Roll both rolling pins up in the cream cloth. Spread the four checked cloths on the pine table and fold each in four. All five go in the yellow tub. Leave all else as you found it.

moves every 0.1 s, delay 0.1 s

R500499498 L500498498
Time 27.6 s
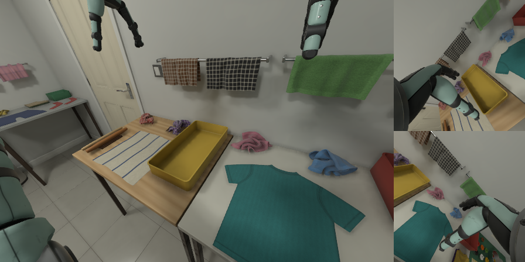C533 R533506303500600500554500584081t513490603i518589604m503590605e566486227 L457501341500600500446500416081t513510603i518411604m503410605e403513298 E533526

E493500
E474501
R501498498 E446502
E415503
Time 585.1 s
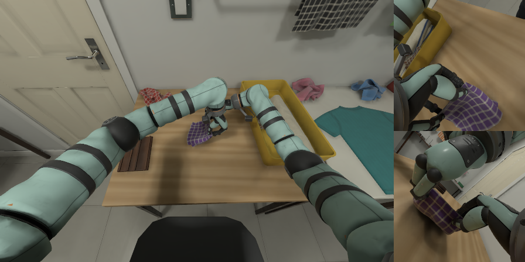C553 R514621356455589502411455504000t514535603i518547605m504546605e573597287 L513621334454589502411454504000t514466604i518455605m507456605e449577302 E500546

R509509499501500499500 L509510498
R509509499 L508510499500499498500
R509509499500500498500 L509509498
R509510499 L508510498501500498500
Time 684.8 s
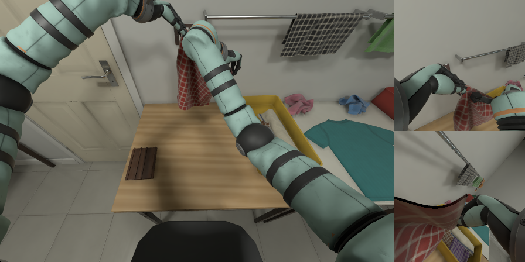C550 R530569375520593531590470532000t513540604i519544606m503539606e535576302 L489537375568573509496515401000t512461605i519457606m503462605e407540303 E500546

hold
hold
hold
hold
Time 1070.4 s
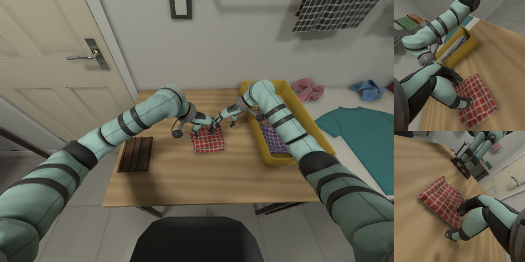C553 R529627348499600500400499500047t512509604i518569605m503569605e582596286 L503610327503600501405503470042t513488604i518433605m503433605e416590292 E500546

R495501491 L466488497501484497500
R496502492 L467490497501484498500
R497504492 L468490497501484498500
R497504493 L469491497501485498500
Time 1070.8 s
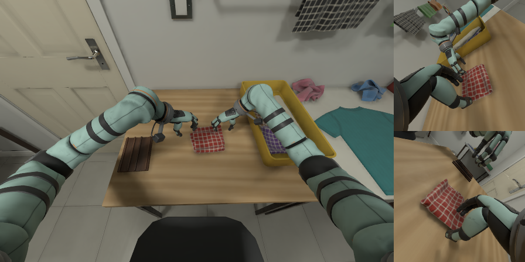C553 R527628345499600500400499499048t512509604i518569605m503570605e582598284 L487605326507600504415508447040t513487604i518434605m503434605e402590285 E500546

R497505494 L470492498502485498500
R497506494 L472493498502485499500
R498505495 L478494498501488499500e487500487
R499503496 L485496498501491499500
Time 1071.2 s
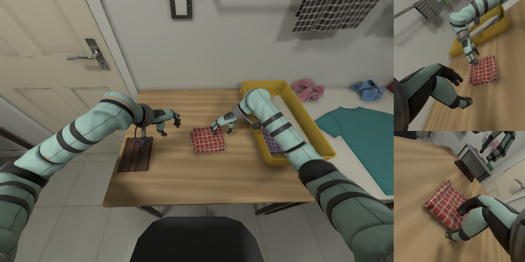C553 R526631342498600500400498499048t512509604i518569605m503570605e582600282 L474602326509599508430512429040t513487604i518434605m503434605e391588278 E500546

L493498499501495500500
L499498499
hold
hold
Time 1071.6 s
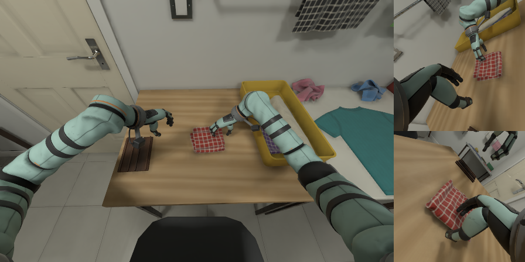C553 R525632341498600500400498499048t512509604i518569605m503570605e582601281 L470601326509599510437514424040t513487604i518434605m503434605e389588275 E500546

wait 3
R501499499 L501499499
hold
R501498499
hold
hold
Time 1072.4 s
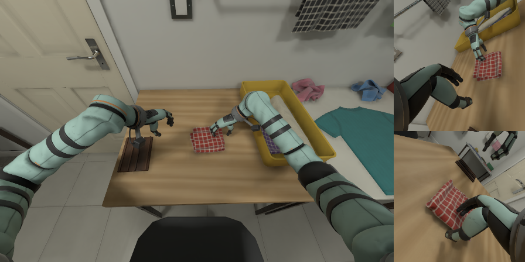C553 R526632341498600500400498499048t512509604i518569605m503570605e582601281 L470601326509599510437513424040t513487604i518434605m503434605e389588275 E500546

R500502498
R500506498
R500507498
R500506498
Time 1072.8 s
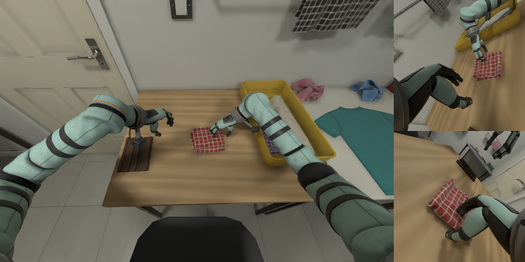C553 R526634341498600500400498499048t512509604i518569605m503570605e582602281 L470601326509599510437513424040t513487604i518434605m503434605e389588275 E500546

R500503498
hold
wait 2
R500499499
R500500499t500502500i500498500m500498500
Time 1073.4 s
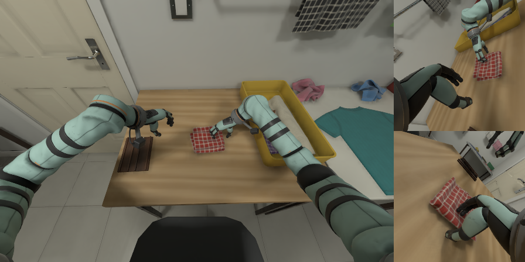C553 R526636341499600500400499499048t512509604i518569605m503570605e582602280 L470601326509599510437513424040t513487604i518434605m503434605e389588275 E500546

Rt501505500i500497500m500499500
Rt500503500i500498500m500498500
Rt500505500i500497500
Rt501512499i500492500m500495500
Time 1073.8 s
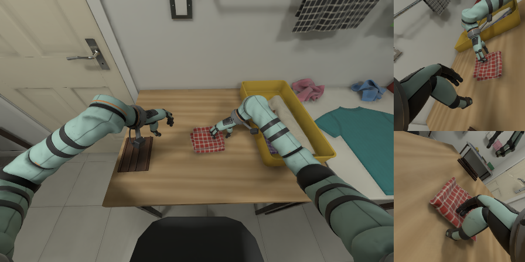C553 R526636341498600500400498499043t513512604i518568605m503568605e582603280 L470601326509599510437513424040t513487604i518434605m503434605e389588275 E500546

R501499499t500502500i500499500m500499500
Rt500507499i500495499m500497500
Rt500496500i500501500
Rt500499500i500498500m500498500
